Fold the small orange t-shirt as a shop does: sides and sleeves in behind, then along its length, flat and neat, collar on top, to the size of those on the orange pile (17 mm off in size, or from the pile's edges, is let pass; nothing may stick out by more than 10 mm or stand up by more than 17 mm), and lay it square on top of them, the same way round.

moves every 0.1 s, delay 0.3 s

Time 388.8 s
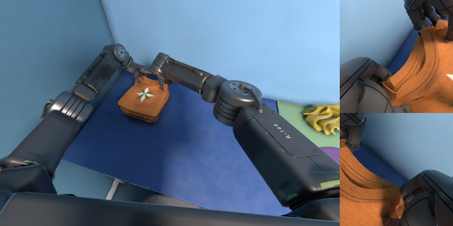C555 R488624381489599492529511595015t513525604i518552605m504552605r489547603l477549592e537567306 L460624392500599488433491426016t513476604i517447605m503447605r489452602l477450592e425580309 E505554

R501500499t500498501m500500501
Rt499492502i500507502m500506502r500507502l498506501 L500500499500500501500t500506502i500494502m500494502r500493502l499493501
R501499499t499479503i500522503m500522503r499524503l497518502 L501499499t499520502i501479502m500478502r499479503l498478501
R501499499499500500500t500468500i500530500m500534500r500536501l499535496 L501499499499500501500t500531500i500471500m500466500r500464501l499467496
R501498498t500469497i500528497m500527499l501529494 L500498498t500530497i500472497m500473499r500469498l501471493
Rt501475494i500517496m500518497r501516498l502515495 L500498498499499501500t501524495m500481498r501479497
R501497498499500500500t500484495r500510497l501508496 L500497498499499501500t500512496r500490498l501492496
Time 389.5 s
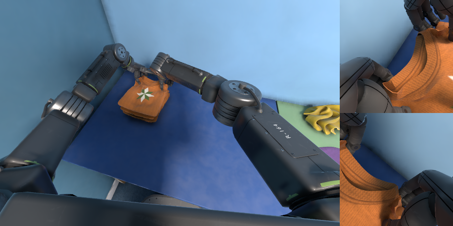C555 R488624382489599492529511595040t512514607i518567608m503566608r489562606l475561594e537567306 L460624392499599488433490426040t512486606i518433607m503435607r489438605l475437594e425579310 E505554

Rt500495498 L501497498t500502499
R501497498t500503501m500501500 L501497498499500501500t500497501
Rt500505502
hold
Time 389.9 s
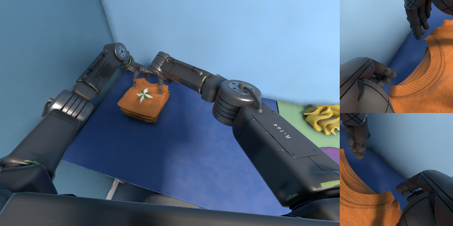C555 R488624381489599491529512595081t513484601i518586605m503589605r489587603l476586587e537567306 L460623392498599486434489426081t513514602i518411604m503411605r489411603l476413586e425579310 E505554

Rt500502501 L501499499
hold
hold
hold
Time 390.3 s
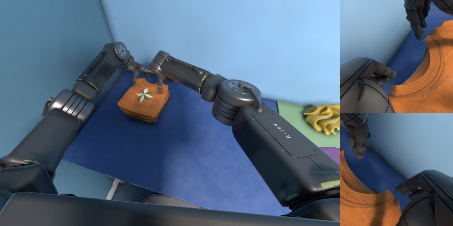C555 R488623381489599490529512595081t513489603i518586605m503590605r489590602l476588586e537566306 L460623392498599486434488426081t513511603i518411604m503410605r489410602l476412586e426578310 E505554

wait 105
R502498499 L501498498
R501493498 L501496498
R501488498 L501494498
R501482497 L501491498
R501479497 L501488498
R501478497e503488503 L500487497
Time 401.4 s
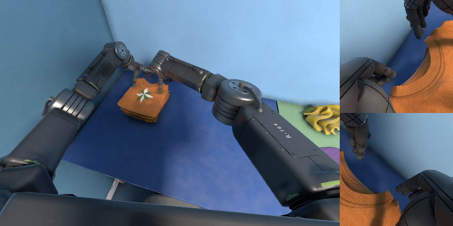C555 R488622381489599490529512595081t513489603i518586605m503590605r489590602l476588586e537566306 L460622392498599486434488426081t513511603i518411604m503410605r489410602l476412586e426578310 E505554

R500479496e503487503 L500485497
R501483497e503486502 L500485497
R502487497500499500500e505488501 L500484497
R505491498501497500500 L500484497
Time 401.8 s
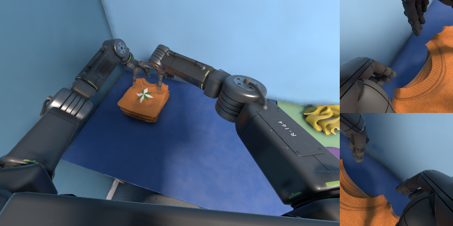C555 R488616381489599491529512595081t513489603i518586605m503590605r489590602l476588586e539563307 L460619391498599486434488426081t513511603i518411604m503410605r489410602l476412586e425577310 E505554

R507493497502495500500 L500485496e494492500
R511494496504491500500 L500485495501500499500e491492500
R515494496505488500500 L500486494502500499500e488493499
R519495495507485501500 L499486494502500498500e488494498
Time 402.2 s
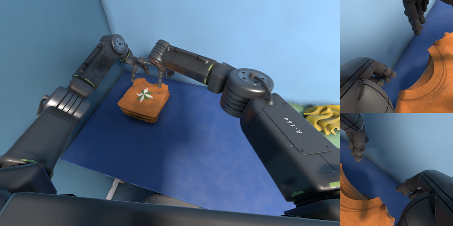C555 R489613381490599491527511596081t513489603i518586605m503590605r489590602l476588586e542560308 L460615391498599486434488426081t513511603i518411604m503410605r489410602l476412586e423576310 E505554

R523495494507482501500 L500487493502500498500e488496497
R526496493508480502500 L499489494502500498500e489496497
R529496493509478503500 L500491494502500498500e490496498
R530497493510476504500
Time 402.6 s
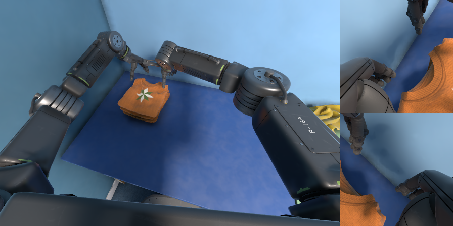C555 R494611380490599496513505599081t513489603i518586605m503590605r489590602l476588586e553559308 L460611390499599488434490426081t513511603i518411604m503410605r489410602l476412586e419574309 E505554

R531498493510476504500
R530498492510476505500 L500498498
R529499492510478505500
R527499493509479506500
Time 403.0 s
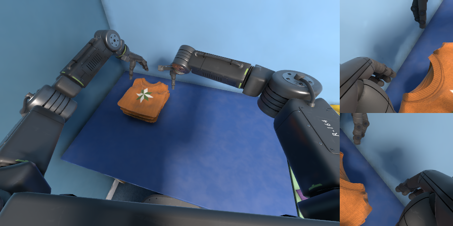C555 R502610378488599503489495599081t513489603i518586605m503590605r489590602l476588586e569561305 L459609389501599489434492426081t513511603i518411604m503410605r489410602l476412586e416573308 E505554

R526500493508481506500
R524502493507482506500
R523504493507483507500
R523506494506483507500
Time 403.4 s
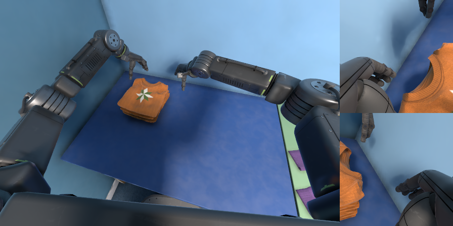C555 R510610377481598510467484593081t513489603i518586605m503590605r489590602l476588586e582563300 L459608389501599489433492426081t513511603i518411604m503410605r489410602l476412586e415573308 E505554

R523507494506483508500
R523509494506484508500
R522510495506484508500
R521511495505485508500
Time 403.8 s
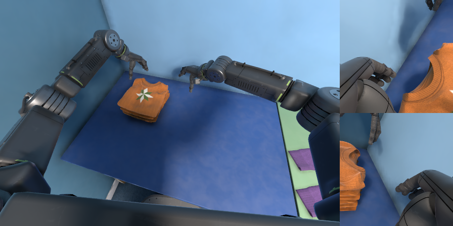C555 R517612375472595512452476584081t513489603i518586605m503590605r489590602l476588586e590564295 L459608389501599489433492426081t513511603i518411604m503410605r489410602l476412586e415573309 E505554

R521512495505485508500
R520512495505485509500
R519513494505486509500
R518513495504486509500
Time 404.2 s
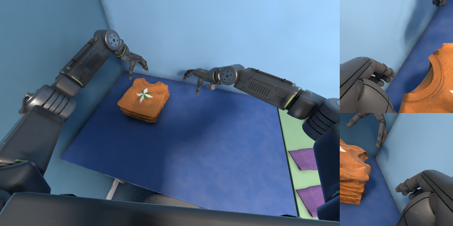C555 R523615374463592511442467574081t513489603i518586605m503590605r489590602l476588586e593571290 L459608389501599489433492426081t513511603i518411604m503410605r489410602l476412586e415573309 E505554

R517514495503487508500
R516514495503487508500
R515513495503488507500
R514513495503489507500
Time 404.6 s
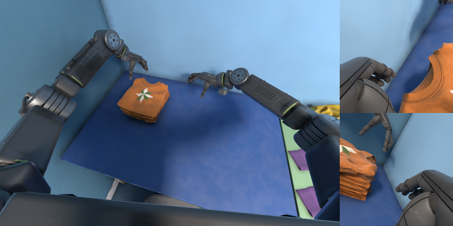C555 R528619372453588509435459564081t513489603i518586605m503590605r489590602l476588586e592580287 L459608389501599489433492426081t513511603i518411604m503410605r489410602l476412586e415573309 E505554

R513512496502490507500
R512512496501491506500
R510510497501492505500
R507507497
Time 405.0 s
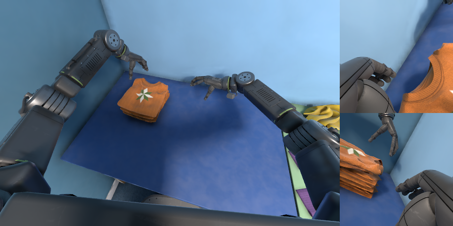C555 R533624371446584505431452554081t513489603i518586605m503590605r489590602l476588586e588585287 L459608389501599489433492426081t513511603i518411604m503410605r489410602l476412586e415573309 E505554

R504503497501497502500
hold
R500499498
hold
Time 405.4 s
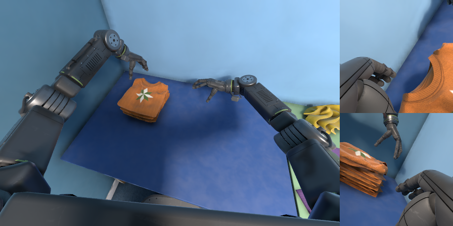C555 R535626370442581502430448549081t513489603i518586605m503590605r489590602l476588586e584586289 L459608389501599489433492426081t513511603i518411604m503410605r489410602l476412586e415573308 E505554

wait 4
R499499499 L499499499
hold
hold
hold
R500499498
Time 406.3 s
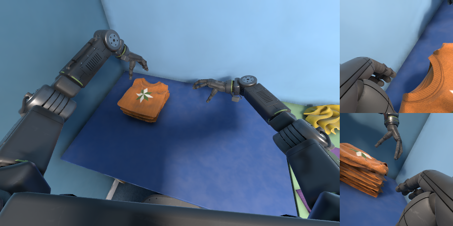C555 R535626370441581502430448548081t513489603i518586605m503590605r489590602l476588586e584587289 L459608389501599489433492426081t513511603i518411604m503410605r489410602l476412586e415573309 E505554

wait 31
Rt509506502i501507497m500501500
Rt534526500i502517492m500509498r500505499l500501499
Rt549552487i504530481m500522494r499510496l497505497
Rt539571470i504528480m500529487r497525486l494511492
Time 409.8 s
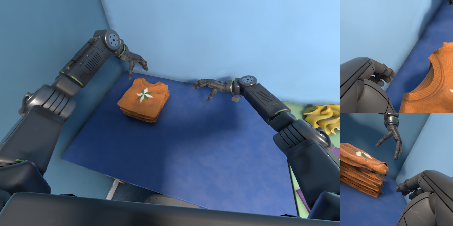C555 R535626370441581502430448548081t515490604i518586605m503590605r489590602l476588586e584587289 L459608389501599489433492426081t513511603i518411604m503410605r489410602l476412586e415573309 E505554

Rt504574460i503522481m500527484l492513489
Ri502510490m500514490r497518486l493512487
Rm500507494r498510491l496506493
Rt489508497i500502497m500504496r499506494
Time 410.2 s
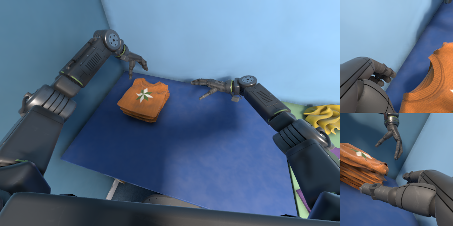C555 R535626370441581502430448548044t568561577i522615587m503620594r487612591l471597579e584587289 L459608389501599489433492426081t513511603i518411604m503410605r489410602l476412586e415573309 E505554

Rt493503499l499502497
Rt496502500r500501498
Rt498501499
Rr500501498
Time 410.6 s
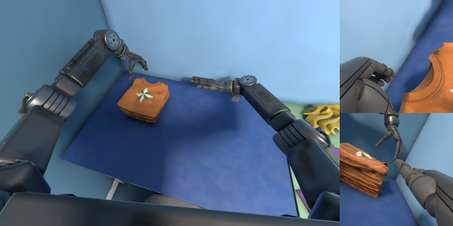C555 R535626370441581502430448548025t548586563i522619584m503628586r485621583l467601575e584587289 L459608389501599489433492426081t513511603i518411604m503410605r489410602l476412586e415573309 E505554

hold
hold
hold
Rr500502497
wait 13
Rl500500499
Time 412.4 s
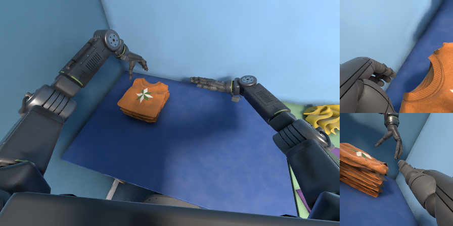C555 R535626370441581502430448548024t546587562i522619583m503629586r485620585l467602573e584587289 L459608389501599489433492426081t513511603i518411604m503410605r489410602l476412586e415573309 E505554

R499498499499500499500
R495495499497501496500
R491492498495503493500l500500499
R488490498494504491500l499503497
R485489497493505489500
R484488497493505488500
R482488498493506488500e506478508
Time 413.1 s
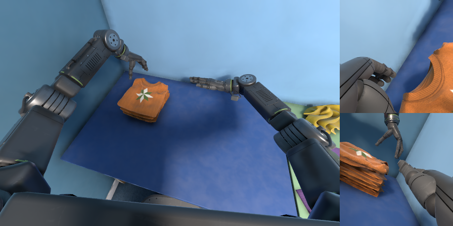C555 R534625370445583500428453551024t546587562i522619583m503629586r485620585l467600576e586585289 L459608389501599489433492426081t513511603i518411604m503410605r489410602l476412586e415573308 E505554

R480488497493507487500l500500499
R479489497493507488500
R478489497494507488500
R477491497495508489500l500500499
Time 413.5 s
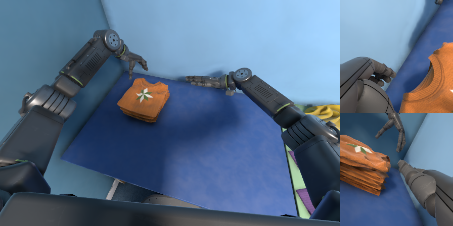C555 R529622370455589496426466558024t546587562i522619583m503629586r485620585l466603573e588579290 L459608389501599489433492426081t513511603i518411604m503410605r489410602l476412586e415573309 E505554

R476492496496508490500l500500499
R476494496497508492500l500503497
R476495495499508494500
R476497496501508495500
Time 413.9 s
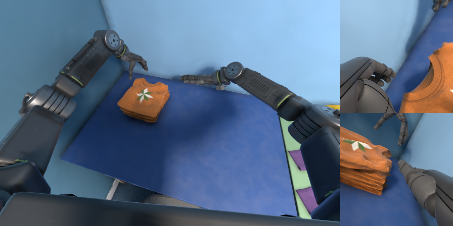C555 R523620369467594493428480566025t546587562i522620583m503629586r485620584l467600575e588572293 L459609389501599489433492426081t513511603i518411604m503410605r489410602l476412586e415573309 E505554

R476499495503508496500l500500499
R475500495505508496500l500500499
R475502494506509496500e492487508
R475503494507509496500l499500500
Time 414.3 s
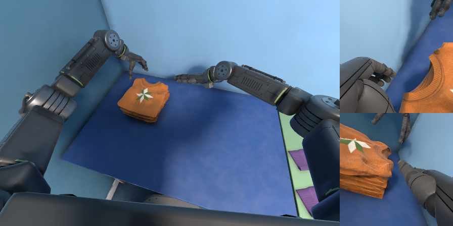C555 R516619369473596494433485572025t546587562i522620583m503629586r485620584l467603572e587568296 L459609389501599489433492426081t513511603i518411604m503410605r489410602l476412586e415573309 E505554

R476504494508509497500
R476505494509508497500r500502497
R477506493510508498500l500501499
R479507493511507498500
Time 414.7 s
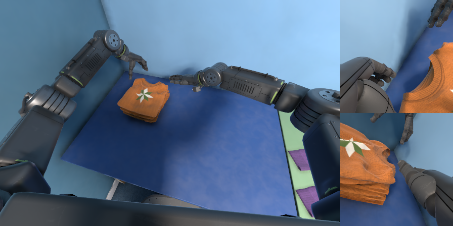C555 R508620368477597502439484577025t546587562i522620582m503629586r485620584l467601574e585565298 L459609389501599489433492426081t513511603i518411604m503410605r489410602l476412586e415573309 E505554

R480506494512507498500l500502498
R482507495512507498500i501501498l500501499
R484506496511507499500
R487506497509506500500l500500499
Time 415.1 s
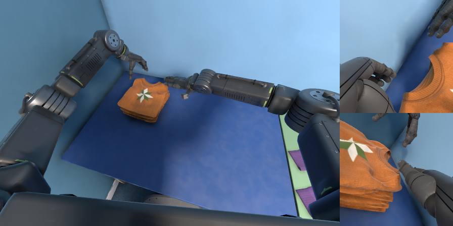C555 R502622367480597513445478580025t546587562i522620582m503629586r486620584l467602573e582570298 L459609389501599489433492426081t513511603i518411604m503410605r489410602l476412586e415573309 E505554

R491503497507504500500i500502498
hold
Rl500500499
Ri500502498l500500499
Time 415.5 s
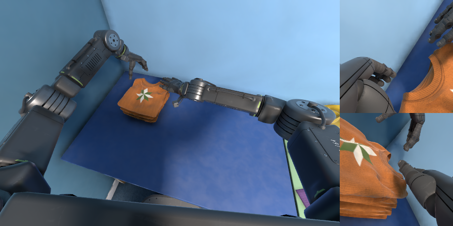C555 R497624366483595525450470581024t546587562i523619583m503629586r486620584l467602573e579577297 L459609389501599489433492426081t513511603i518411604m503410605r489410602l476412586e415573309 E505554

Rl500500499
Rl500503497
hold
hold
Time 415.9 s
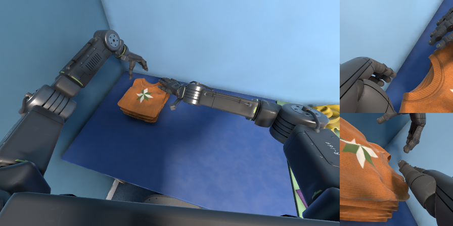C555 R496624366484595528451468581025t546587562i523621581m503629586r486620584l467600575e579578296 L459609389501599489433492426081t513511603i518411604m503410605r489410602l476412586e415573309 E505554

R502500499l500500499
Rl499500499
hold
R501499499
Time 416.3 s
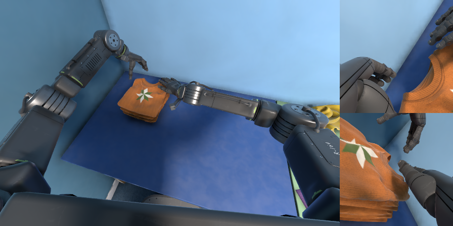C555 R496624366484595528451468581025t546587562i523621581m503629586r486620584l467603572e579578296 L459609389501599489433492426081t513511603i518411604m503410605r489410602l476412586e415573309 E505554

hold
hold
hold
hold
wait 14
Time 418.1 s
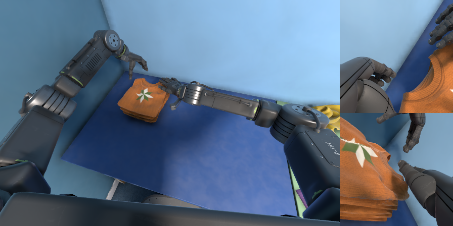C555 R496624366484595528451468581025t546587562i523621581m503629586r486620585l466603571e579578296 L459609389501599489433492426081t513511603i518411604m503410605r489410602l476412586e415573309 E505554

hold
Rr500501498
hold
Rr500502497
Rr500502497
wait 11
R500502499e498499502
R499505498501500501500e498502500
R499508498502500501500
R498511497502500502500
R499513497502500501500
R499515497502500501500
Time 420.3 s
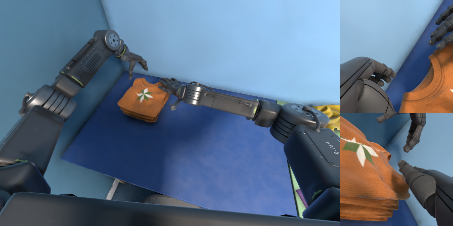C555 R496625366483594529451467581025t546587562i523621581m503629586r486620585l466603571e579579296 L459609389501599489433492426081t513511603i518411604m503410605r489410602l476412586e415573309 E505554

R499515498502500501500
R499515499
R500515499501500501500
R500514499
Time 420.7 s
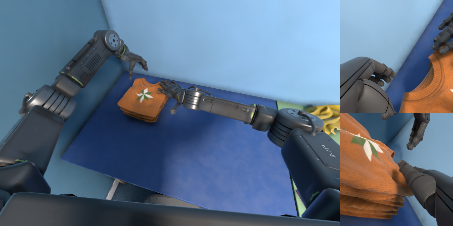C555 R495630365482594530451465580025t546587562i523621581m503629586r486620584l466603571e578582295 L459609389501599489433492426081t513511603i518411604m503410605r489410602l476412586e415573309 E505554

R500513499
R501510499
R501507499
hold
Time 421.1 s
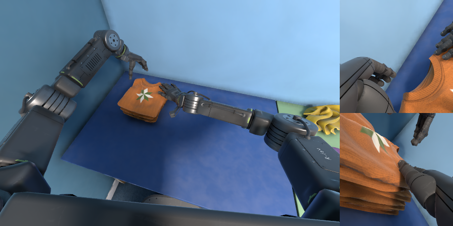C555 R495634366481593531452464580025t546587562i523621581m503629586r486620584l466603571e577586293 L459609389501599489433492426081t513511603i518411604m503410605r489410602l476412586e415573309 E505554

hold
Rm501500501
hold
Ri500500499
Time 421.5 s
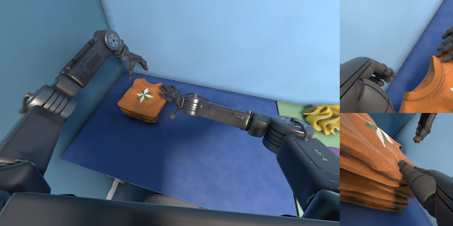C555 R495636366481593531452463579026t546587562i522622580m503629585r486620584l466603571e577587293 L459609389501599489433492426081t513511603i518411604m503410605r489410602l476412586e415573309 E505554

Ri500499499m500499500
Ri500499499m500500499
Ri500500498m500499500
Ri500500498
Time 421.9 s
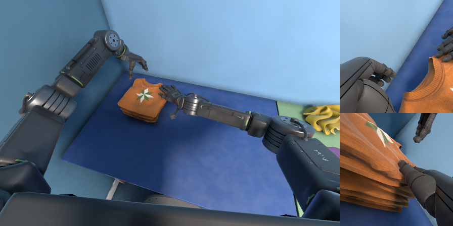C555 R495636366481593531452463579026t546587562i522621581m504629585r486620584l466603571e577587293 L459609389501599489433492426081t513511603i518411604m503410605r489410602l476412586e415573309 E505554

Ri501501496
Ri501502495
Ri501501495
Ri500499499
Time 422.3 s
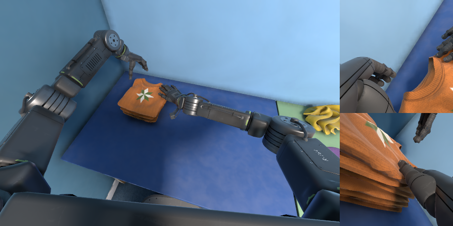C555 R495636366481593531452463579026t546587562i523622580m504629585r486620584l466603571e577587293 L459609389501599489433492426081t513511603i518411604m503410605r489410602l476412586e415573309 E505554

Ri500499502m499500501
Ri499498504r499502497
Ri499498504
Ri499498504m500499502
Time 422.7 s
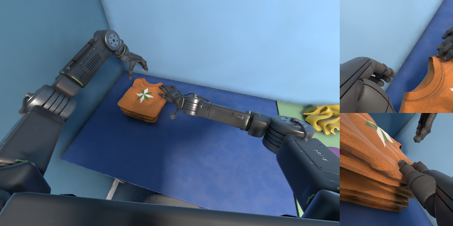C555 R495636366481593531452463580026t546587562i523622577m504629585r486621584l466603571e577587293 L459609389501599489433492426081t513511603i518411604m503410605r489410602l476412586e415573309 E505554

Ri500498504r500502498
hold
Rm500500499
R500500499r500502498
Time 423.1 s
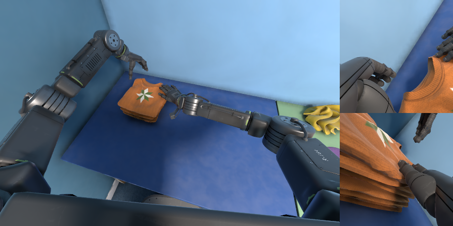C555 R495636366481593531452463579026t546587562i522621580m503629585r485621584l466603571e577587293 L459609389501599489433492426081t513511603i518411604m503410605r489410602l476412586e415573309 E505554

Rm500499500
hold
hold
Rm500500501
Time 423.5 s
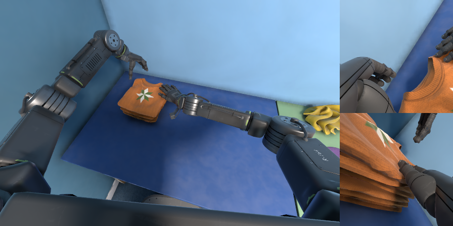C555 R495636366481593531452463579025t546587562i523621581m503629585r485623581l466603571e577587293 L459609389501599489433492426081t513511603i518411604m503410605r489410602l476412586e415573309 E505554

hold
hold
Ri499498502
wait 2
Rm501499500
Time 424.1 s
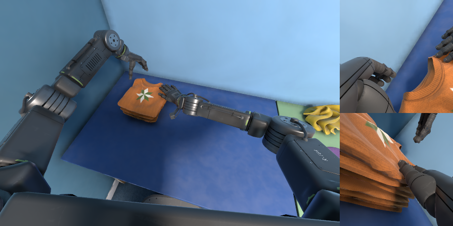C555 R495636366481593531452463579025t546587562i522620581m503629586r485623581l466603571e577587293 L459609389501599489433492426081t513511603i518411604m503410605r489410602l476412586e415573309 E505554

hold
hold
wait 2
R501502499i500498502 L501498499501500500500
R501504499m500500501 L501496500501500499500
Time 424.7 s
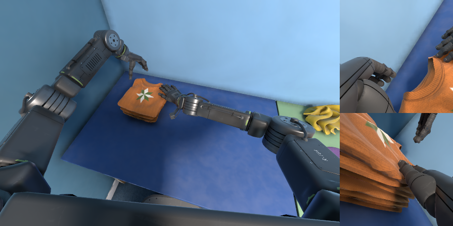C555 R495636366481593531452463579025t546587562i522620581m504629585r485623581l466603571e577587293 L459609389501599489433492426081t513511603i518411604m503410605r489410602l476412586e415573309 E505554

L501494500502500499500
R500502499 L501493501502500498500
R500496499 L501492501502500498500
R500490499499500499500 L501491501502500498500
R500484499 L501491501502500498500
